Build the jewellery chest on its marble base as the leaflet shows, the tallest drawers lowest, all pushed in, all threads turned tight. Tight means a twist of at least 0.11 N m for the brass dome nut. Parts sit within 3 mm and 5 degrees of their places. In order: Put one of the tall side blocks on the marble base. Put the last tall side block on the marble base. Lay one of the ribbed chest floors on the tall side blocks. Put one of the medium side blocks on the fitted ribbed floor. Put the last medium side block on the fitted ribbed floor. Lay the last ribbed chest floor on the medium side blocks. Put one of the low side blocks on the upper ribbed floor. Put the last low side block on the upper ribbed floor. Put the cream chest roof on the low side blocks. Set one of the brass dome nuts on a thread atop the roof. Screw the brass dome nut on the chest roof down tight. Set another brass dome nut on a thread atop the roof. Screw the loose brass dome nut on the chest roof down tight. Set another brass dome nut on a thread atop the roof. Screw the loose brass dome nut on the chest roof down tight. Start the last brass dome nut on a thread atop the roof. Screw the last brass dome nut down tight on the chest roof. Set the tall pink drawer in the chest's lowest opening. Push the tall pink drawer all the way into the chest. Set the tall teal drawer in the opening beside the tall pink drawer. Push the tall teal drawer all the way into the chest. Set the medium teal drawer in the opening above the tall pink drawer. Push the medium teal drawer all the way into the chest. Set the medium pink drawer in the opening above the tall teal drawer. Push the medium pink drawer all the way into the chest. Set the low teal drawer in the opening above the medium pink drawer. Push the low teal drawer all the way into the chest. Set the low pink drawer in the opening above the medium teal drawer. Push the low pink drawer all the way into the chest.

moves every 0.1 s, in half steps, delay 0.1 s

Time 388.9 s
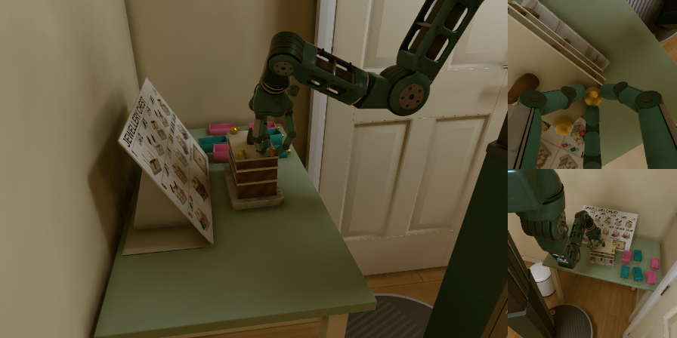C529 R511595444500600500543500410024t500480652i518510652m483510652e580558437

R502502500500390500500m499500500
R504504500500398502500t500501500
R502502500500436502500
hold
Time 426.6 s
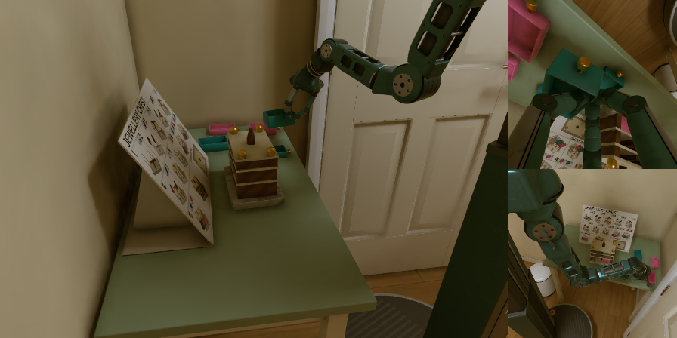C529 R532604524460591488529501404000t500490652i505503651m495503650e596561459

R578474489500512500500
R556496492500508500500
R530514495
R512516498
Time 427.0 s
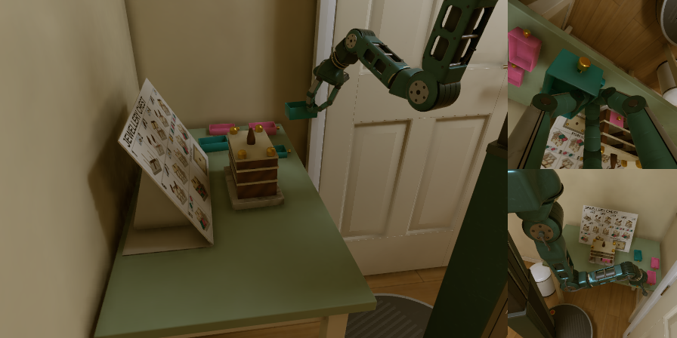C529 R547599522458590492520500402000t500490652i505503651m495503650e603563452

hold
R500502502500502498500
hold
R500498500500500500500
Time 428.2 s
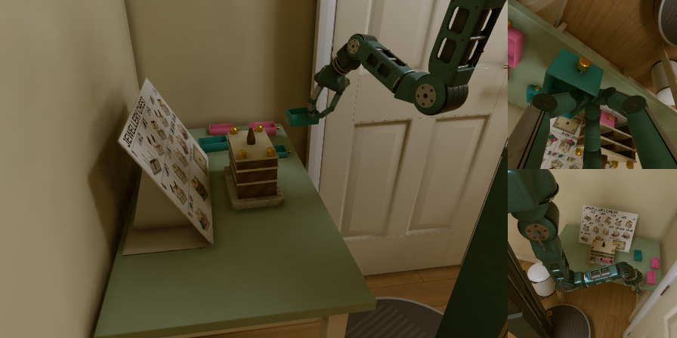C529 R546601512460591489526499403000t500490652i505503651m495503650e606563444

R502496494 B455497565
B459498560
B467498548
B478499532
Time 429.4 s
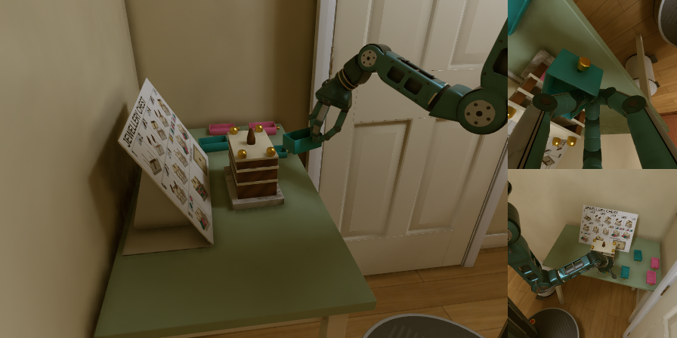C529 R543601472463591479549500413000t500490652i505503651m495503650e617563422

hold
R494490490500504500500
R493482474500510500500
R490502454500522500500
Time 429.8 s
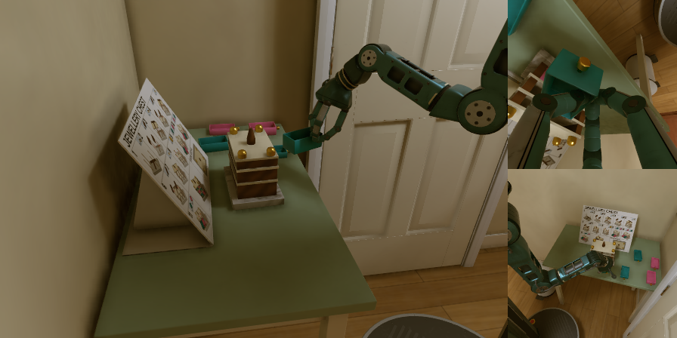C529 R543600472463591480548500412000t500490652i505503651m495503650e617563421

R486532439500534500500
R488552432500542498500
R490558432502544498500
R490556442502536500500
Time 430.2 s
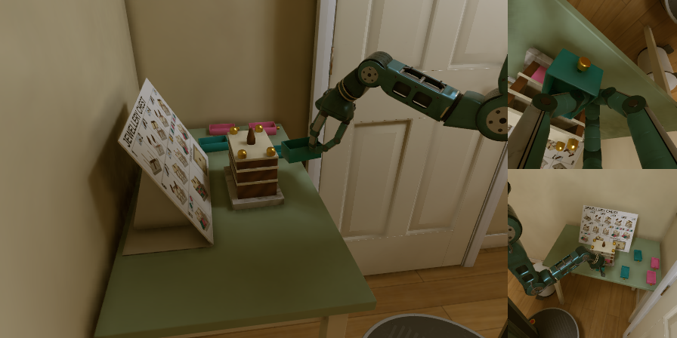C529 R540605460460591489527500404000t500490652i505503651m495503650e623563415

R490550456500526502500
R487538472500516502500
R487528484500508500500
R492514494
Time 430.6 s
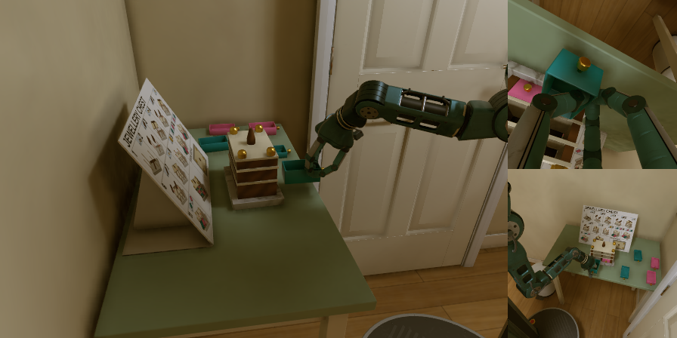C529 R538616450459591498507501400000t500490652i505503651m495503650e626563414

R498504498
hold
R500498500
hold
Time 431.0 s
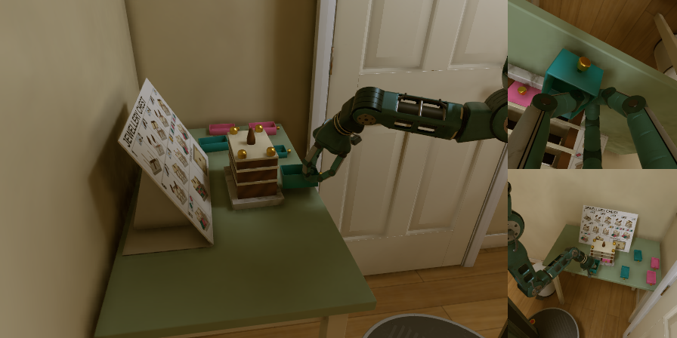C529 R537618449459591498506501400000t500490652i505503651m495503650e625563414

R494500500
R490500498
R488500496500502500500
R490502496
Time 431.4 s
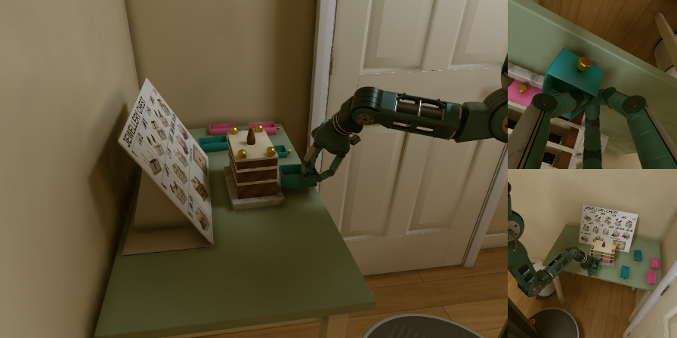C529 R536617449459591498506501400000t500490652i505503651m495503650e624563414

R490504498
R490504498
R488502498
R488502498
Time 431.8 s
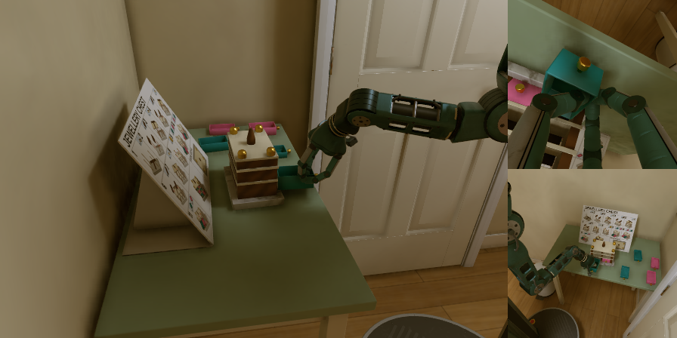C529 R534618448459591499505501400000t500490652i505503651m495503650e622563415

R490502498500500502500
R490502496
R492502494500500504500
R492502494
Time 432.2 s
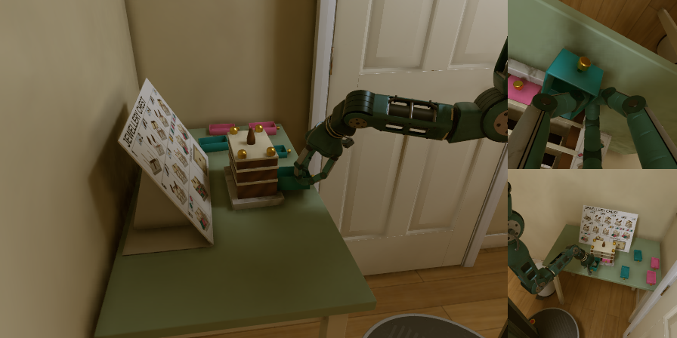C529 R531619448458591499505501400000t500490652i505503651m495503650e620563415

R492502498500496502500
R488500502500492500500
R488500504500490500500
R488500504500490500500
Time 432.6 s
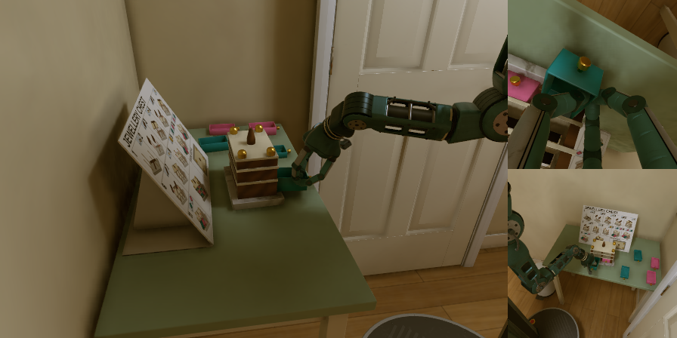C529 R529619447457590497508501400000t500490652i505503651m495503650e620563415

R488500504500492500500
R488500504500494500500
R488498504500494500500
R488498502500494500500
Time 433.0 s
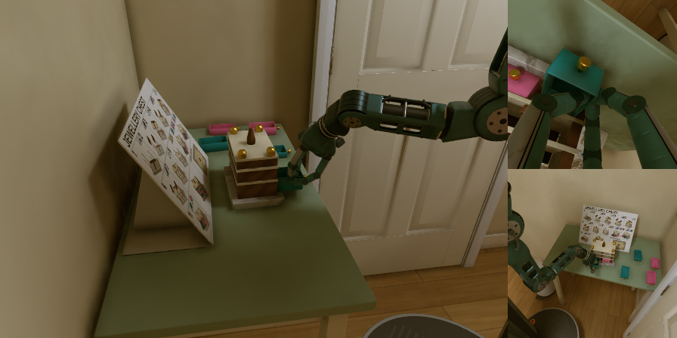C529 R527619448457590495514501401000t500490652i505503651m495503650e618563416

R488500502500494500500
hold
hold
hold
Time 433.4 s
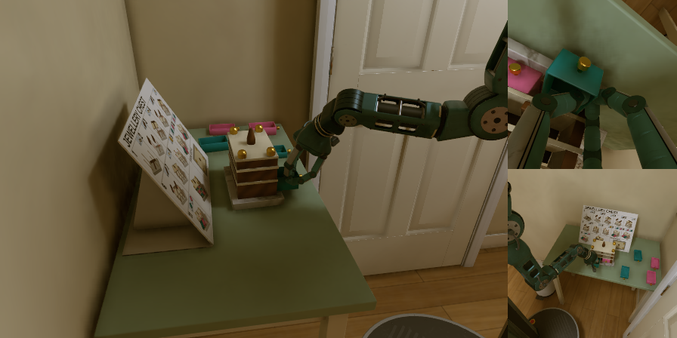C529 R525619448457590493517501402000t500490652i505503651m495503650e616563417

Rt500520489i478487483m521488484
Rt500502499i498499499m502499499
Rt500499500i501500500m499500500
Rt500499500i501501500m499501500
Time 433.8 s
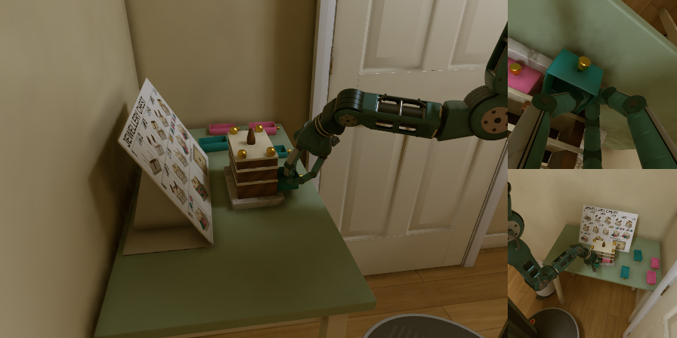C529 R525619448457590493517501402001t500488653i506504652m494504651e616563416

Rt500499499i501501499m499501499
Rt500499499i501501499m499501499
Rt500495499i507504499m494504500
Rt500494499i509505500m492505501
Rt500496500i507504501m493504502
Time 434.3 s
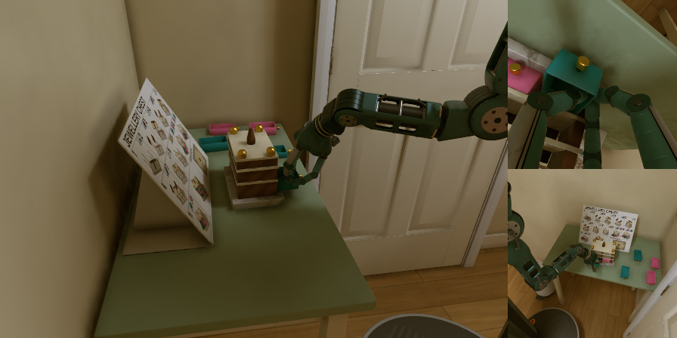C529 R525619448457590493517501402007t500485652i509505651m491505650e616563416

Rt500499501m497502502
R504490502t500504500i498499501m502499501
R514472504
R530466515t500505500i496498500m504498500
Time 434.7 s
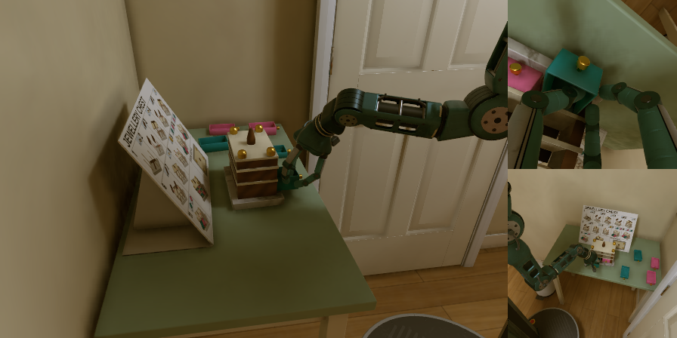C529 R525618448457590493517501402019t500482652i515509652m485509652e616563416

R547474536t500504500i496498500m504498500
R556492550t500504500i496498500m504498500
R556512552t500504500i496498500m504498500
R541532541t500504500i496497500m504498500
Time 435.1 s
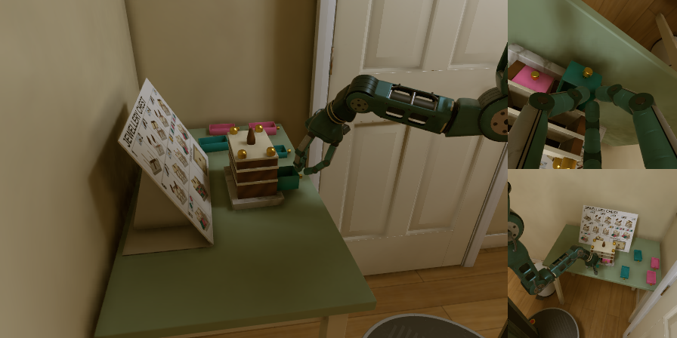C529 R534613455457590493517501402008t500488652i511506652m489506652e622563415

R515550521t500504500i496497500m504498500
R492548502t500504500i496497500m504497500
R472526495t500501500i499499499m501499499
R462506493t500504498i494497497m506497497
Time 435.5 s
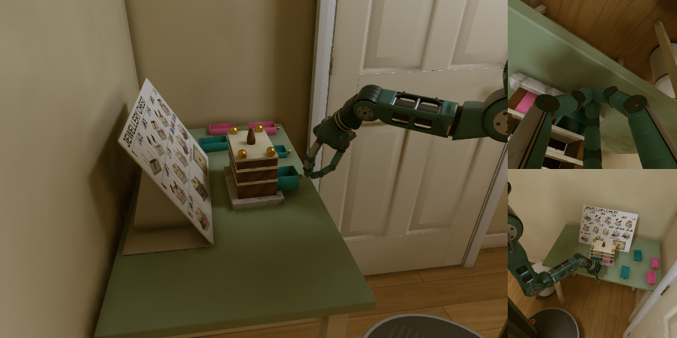C529 R538621460457590493517500402001t500492653i508504653m492504653e623563415

R460498493t500505498
R462498493
R462498493i494497497
R464498493t500504498
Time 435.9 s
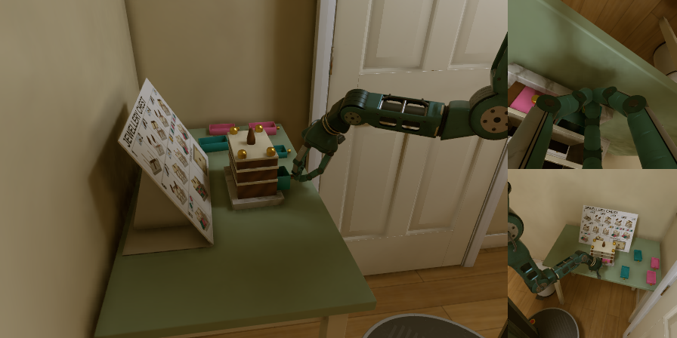C529 R530622458457590493517501402000t500492653i507504653m493504653e617563417

R466500493
R472500495
R482500495
R488500498
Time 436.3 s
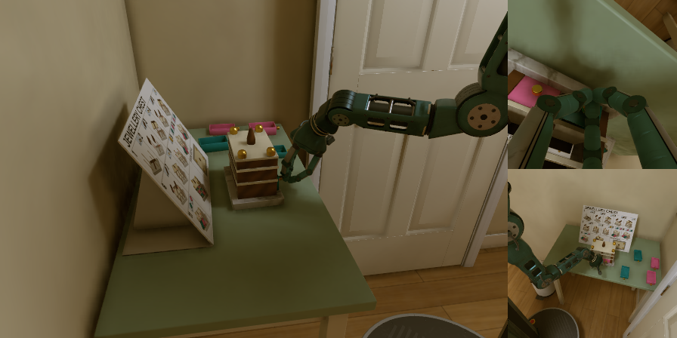C529 R523622457457590493517501402000t500492653i507504653m493504653e612562419

R490500498
R490498500
hold
R496500500m505497497
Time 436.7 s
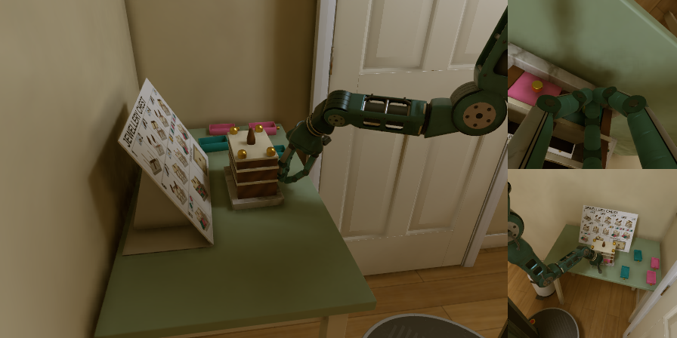C529 R521622457457590493517501402000t500492653i507504653m494504653e610562420

R496500500
hold
hold
R518490505t500502498i496498497m503498498
R534478507t500497499i501501499m497501499
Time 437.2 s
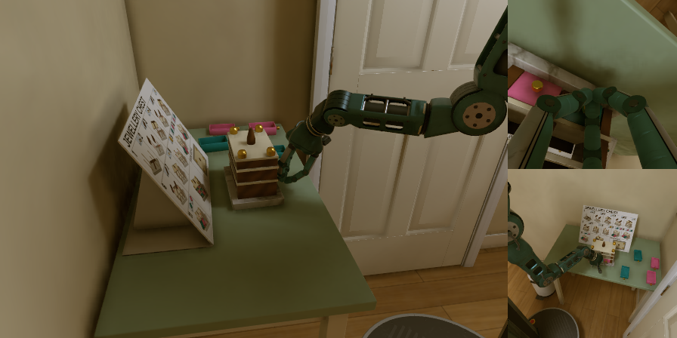C529 R521622457457590493517501402000t500492653i507504653m494504653e610562420

R528448503t500490500i508505500m491505500
R508416494500496500500t500488500i511506500m489506500
R495398482500492500500
R487398472500490500500i505503500
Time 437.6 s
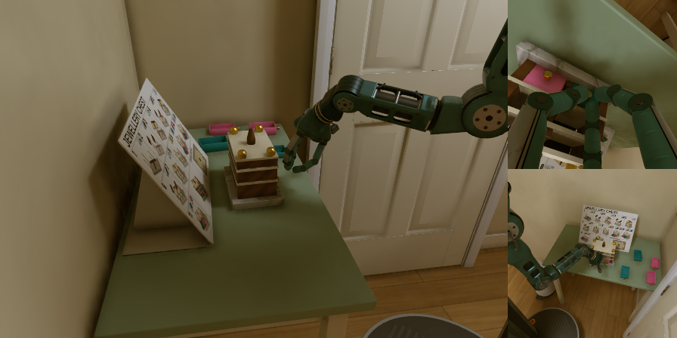C529 R526611457457590493518501402014t500484652i513507652m487508652e614563418

R485402457500488498500t500499500
R488408446500486498500
R492416432500482500500
R495426422498478500500
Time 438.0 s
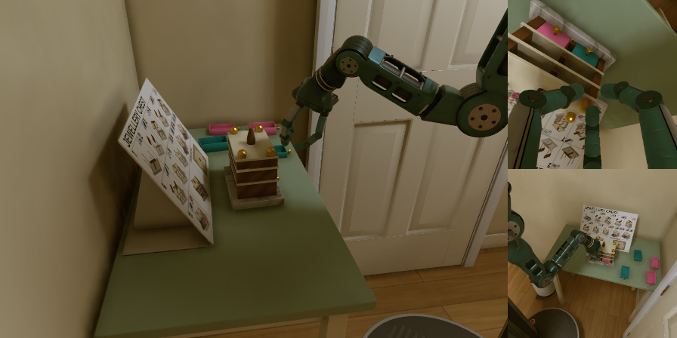C529 R523590448458590490526501404024t500479652i518510652m482510652e611562418

R491438412498476498500
R483450405498476498500
R465464407498474500500
R447476410498474500500
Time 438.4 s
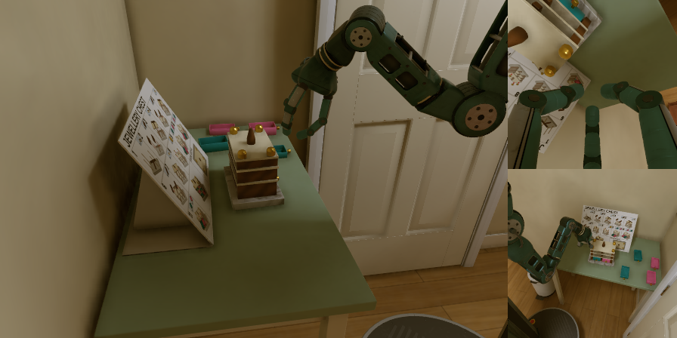C529 R521576430461590483542501409024t500479652i518510652m482510652e605561416

R433486416500476500500
R425492421500478500500
R418494427498482500500
R416494429498482500500
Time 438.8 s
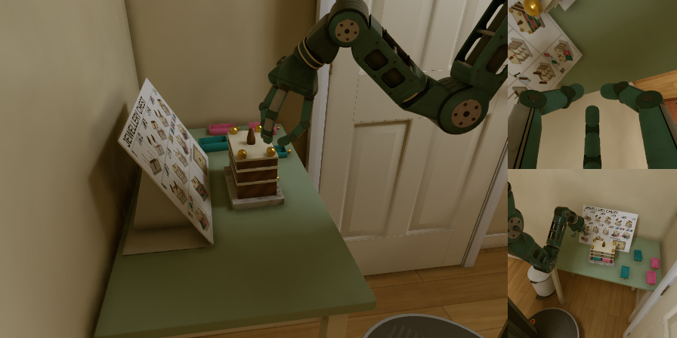C529 R508573411465591476557501418024t500479652i518510652m482510652e593557413

R416494427500484500500
R418494425500484500500
R423494421500484502500
R427498421500486502500
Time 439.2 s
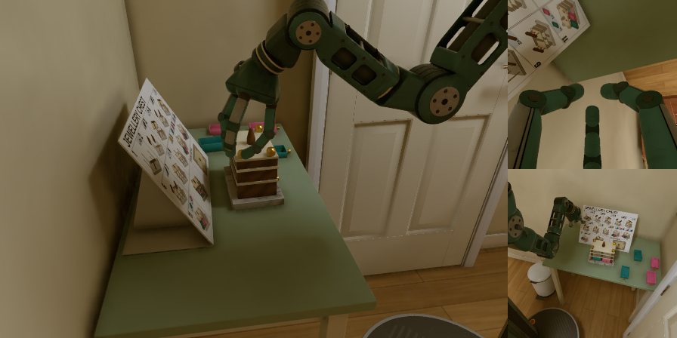C529 R490572395469591472567500426024t500479652i518510652m482510652e578549407

R435506424500486500500
R444512430498488500500
R464522453498492502500
R481528473
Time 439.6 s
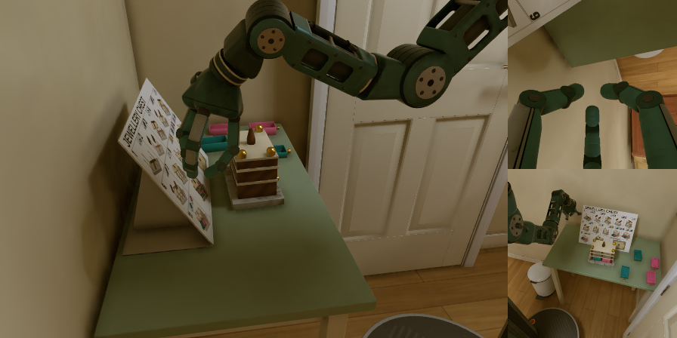C529 R478572381473591469574500433025t500479652i518510652m482510652e567539400

R494520492
hold
hold
hold
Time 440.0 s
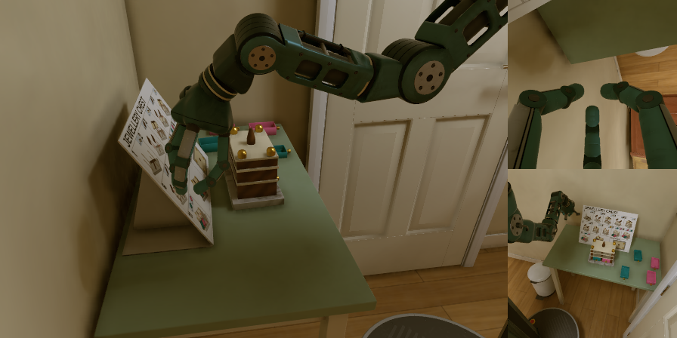C529 R474576375472591468576500435025t500479652i518510652m482510653e566538399

B500500499
B500500493
B500500481
R500500502 B500500466
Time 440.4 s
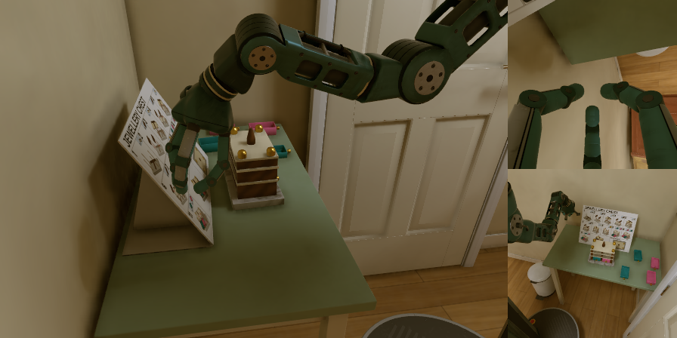C529 R474576376472591468575500434025t500479652i518510652m482510653e566538399

R500500504 B499500453
B499500443
R500498504 B500500433
B500500427
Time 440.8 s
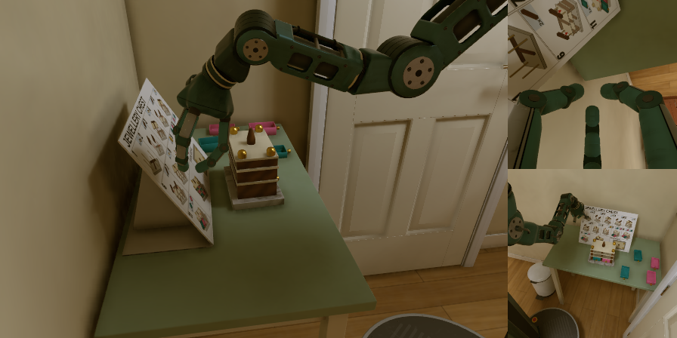C529 R472577394469591471568500427025t500479652i518510652m482510652e566538409

B499500425
B499500425
R502500500 B499500425
B499500431
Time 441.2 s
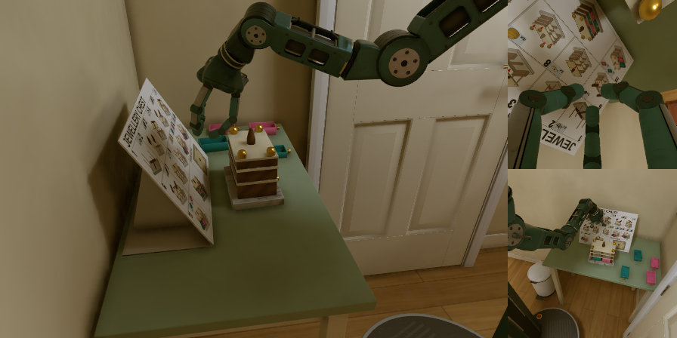C529 R475576436463591479548500412025t500479652i518510652m482510652e569538425

B499500439
B499500448
R498500498 B499500459
B499499472
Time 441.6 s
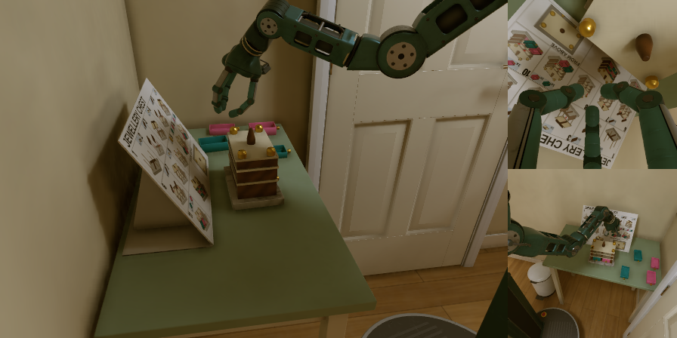C529 R484576466460590487531500405025t500479652i518510652m482510652e575538438

R498500496 B499499487
R498500496 B504499497
B516499501
B532500503
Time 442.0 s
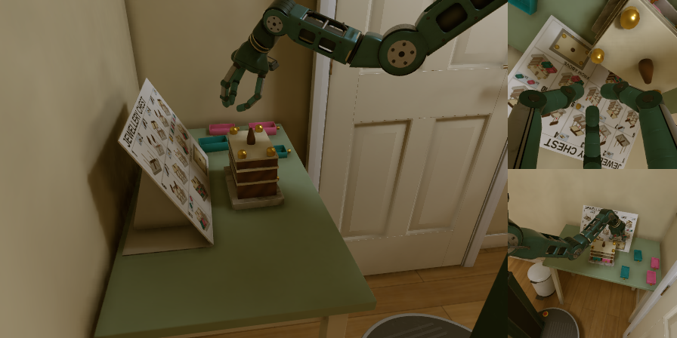C529 R488576474459590489525500403025t500479652i518510652m482510652e577538442

B545500510
B554501511
B558501510
B559502509
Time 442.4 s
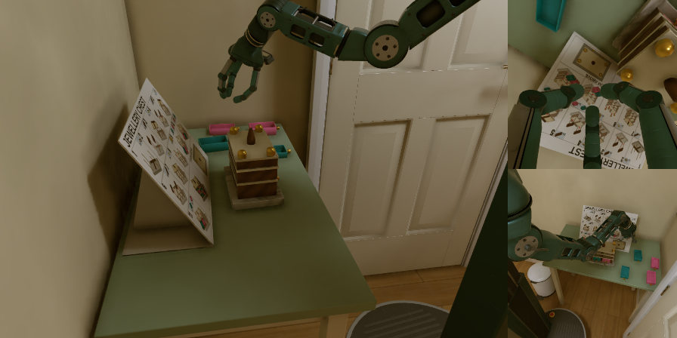C529 R484576493459590490524500403025t500479652i518510652m482510652e572538459

B555502507
B544502505
B532502503
B517502503
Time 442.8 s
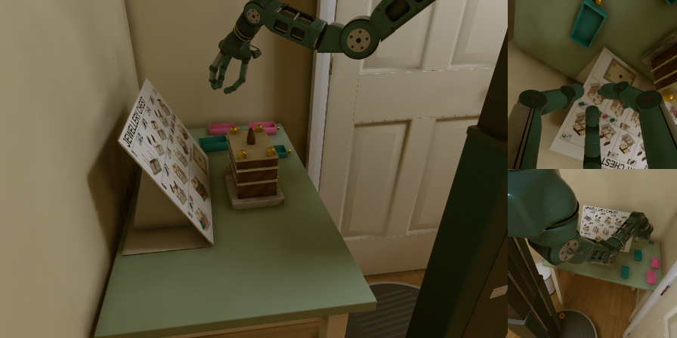C529 R476577514459591489525500403025t500479652i518510652m482510652e565538481

hold
hold
hold
hold
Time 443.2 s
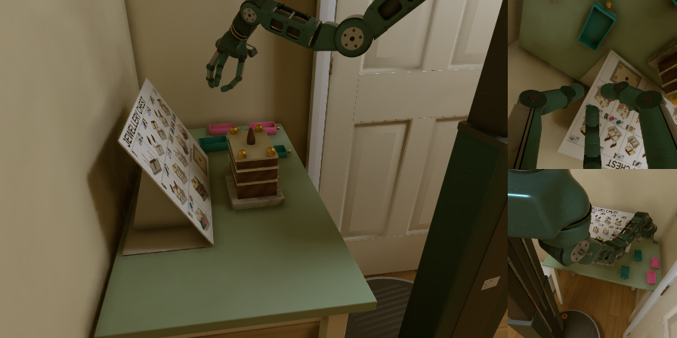C529 R474577516459591489526500404025t500479652i518510652m482510652e564538484

hold
hold
hold
hold
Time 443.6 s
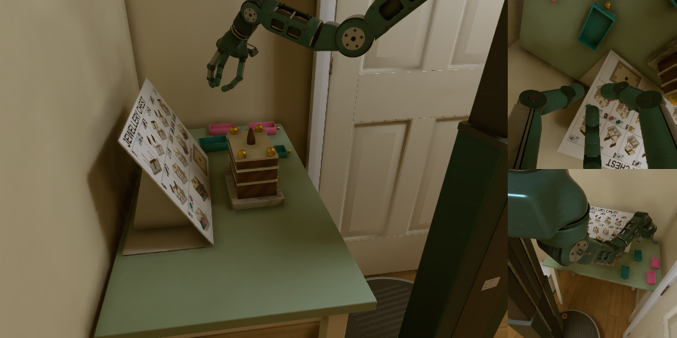C529 R474577517459590489526500403025t500479652i518510652m482510652e564538484

B500500500
R500504500
R500516502e500516500
R500530502e500532500
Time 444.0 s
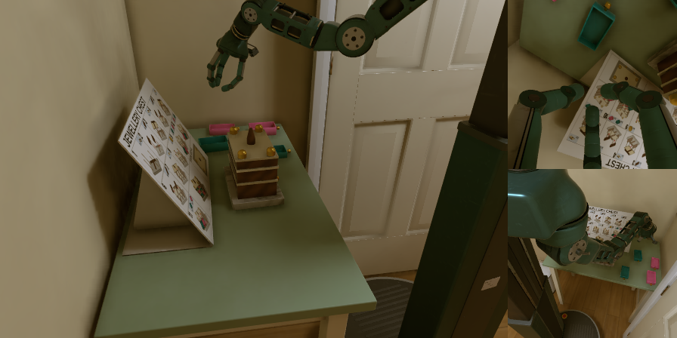C529 R475576516459590489526500403025t500479652i518510652m482510652e564538484

R500544500e500542500
R500552500e502544500
R500550500e502544500
R502544500e500544500
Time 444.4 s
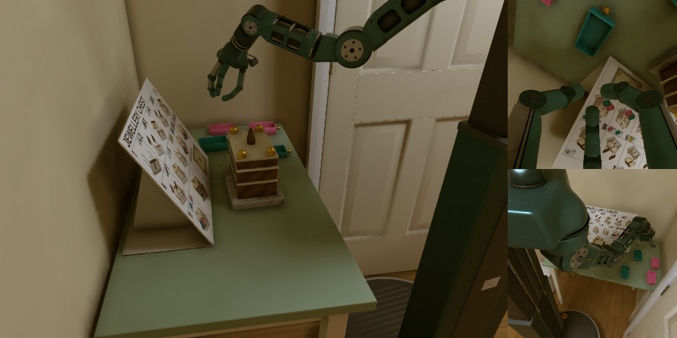C529 R474586517459590489526500403025t500479652i518510652m482510652e564546484

R500542500e500542500
R500542500e500542500
R500542500e500542500
R500540500e500542500
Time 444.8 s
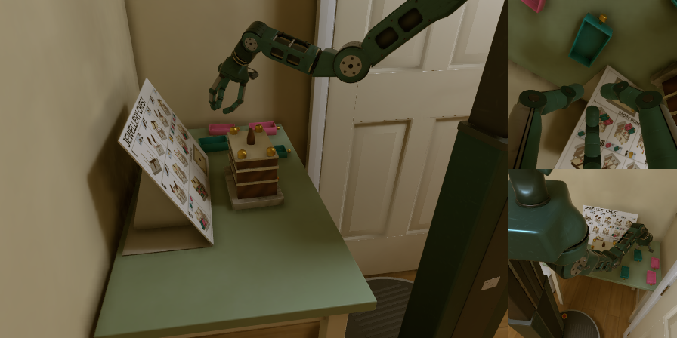C529 R475595517459591489526500403025t500479652i518510652m482510652e564555484

R500540500e500542500
R500538500e500542500
R500532500e498540500
R500520500e498530500
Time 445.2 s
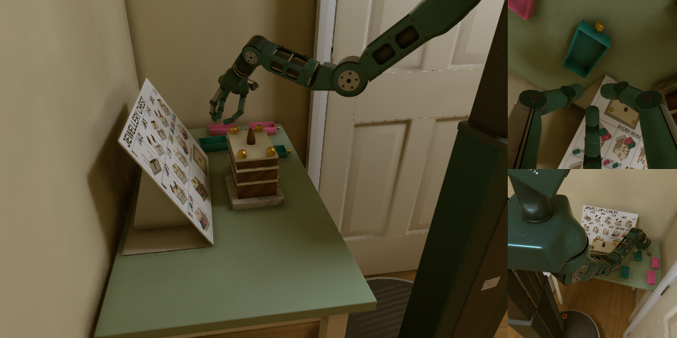C529 R475604517459590489526500403025t500479652i518510652m482510652e564564484

hold
hold
hold
hold
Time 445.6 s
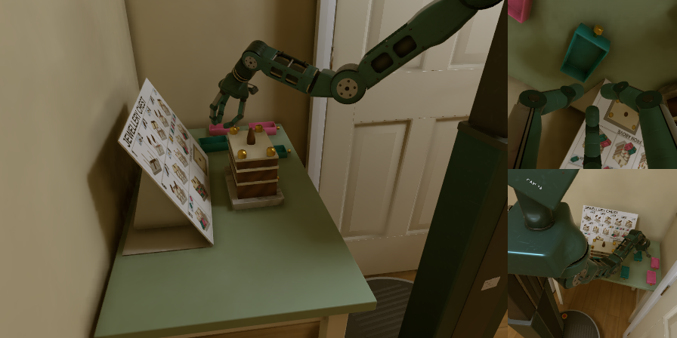C529 R474606517459590489526500403025t500479652i518510652m482510652e564568484

hold
R502524498
R502546498
R502550498
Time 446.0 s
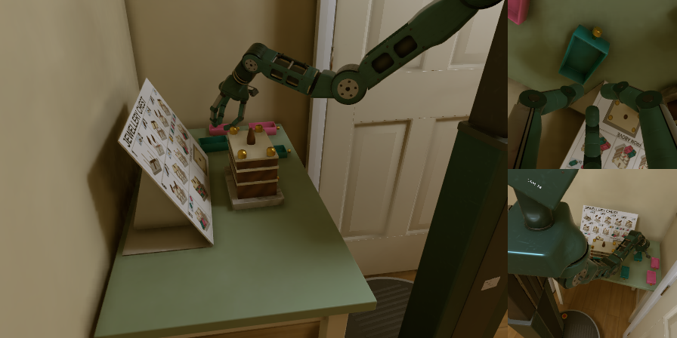C529 R475610516459591489526500403025t500479652i518510652m482510652e564568484

R500538500
R502524500
hold
hold
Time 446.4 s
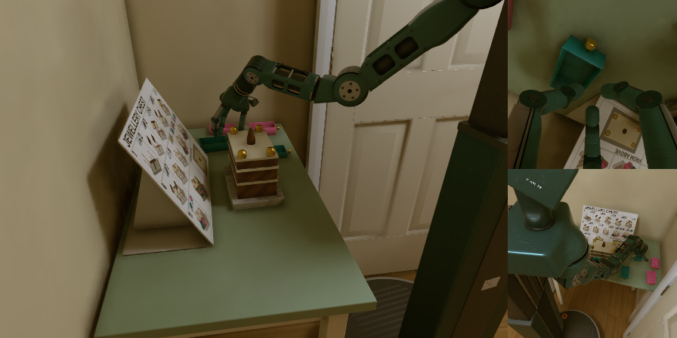C529 R475617516459591489526500403025t500479652i518510652m482510652e565570484

hold
R500522498
R498542498
R500548500
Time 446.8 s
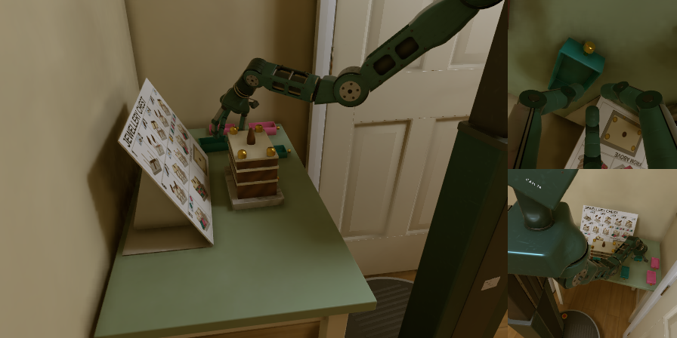C529 R475620516459591489526500403025t500479652i518510652m482510652e565570484

R500538500
R500524500
R500508500
hold
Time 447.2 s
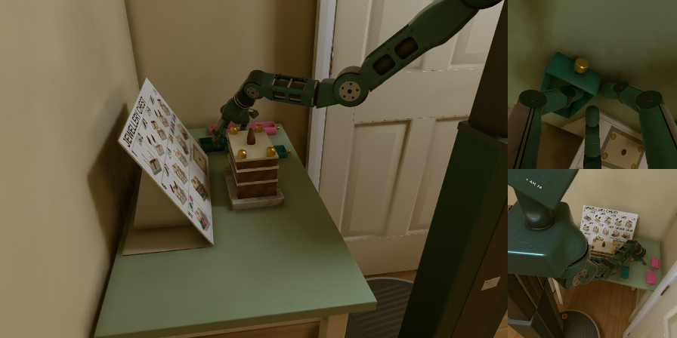C529 R475627516459591489526500403025t500479652i518510652m482510652e565570484

Rt500503500i498499500m502499500
Rt500505500i496498500m504497500
Rt500505500
Rt500505500i496498500m505497500
Rt500505500i496498500m505497500
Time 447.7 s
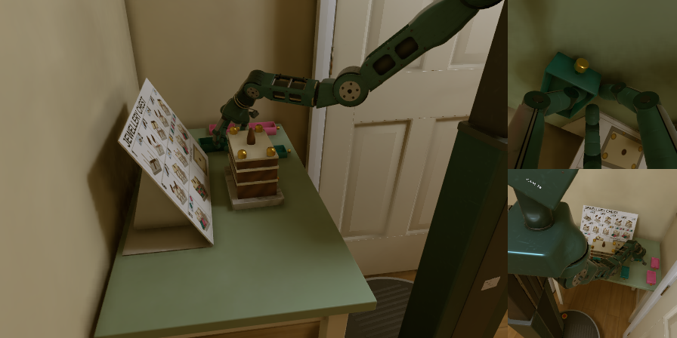C529 R475626516459591489526500403017t500484652i515509652m485509653e565570484

Rt500505500i496498500m505497500
Rt500505500i496497500m505497500
Rt500501500i495497500m505497500
Rm500500499
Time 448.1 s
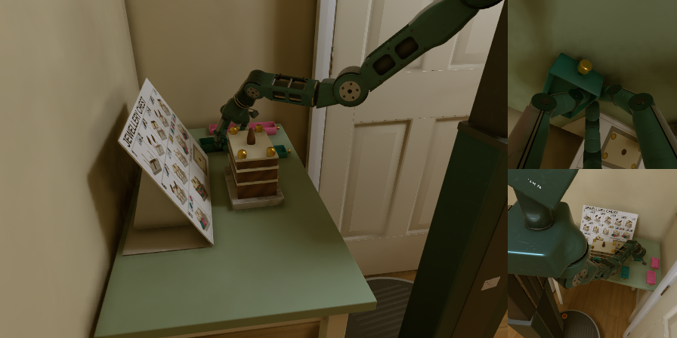C529 R475626516459590489526500403007t500489653i511506653m490506653e565570484

Rt500500499i494497499m500500499
Rt500508496i492495495m509495495
Rt500521488i477487482m525485482
Rt500531479i466481467m536479468
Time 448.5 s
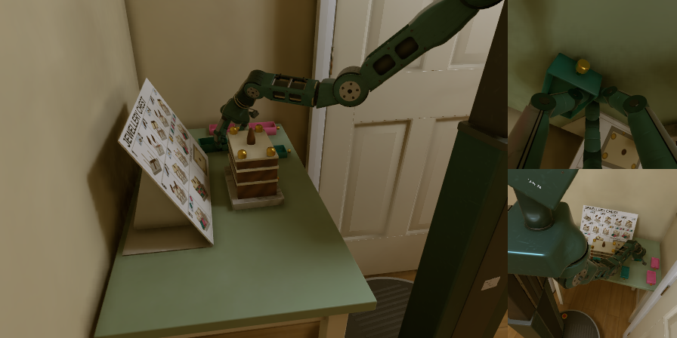C529 R475626516459591489526500403003t500488653i507504653m492505652e565570484

Rt500534475i464479463m537479463
R500496500t500533476
R500482500
R500470500i465480464
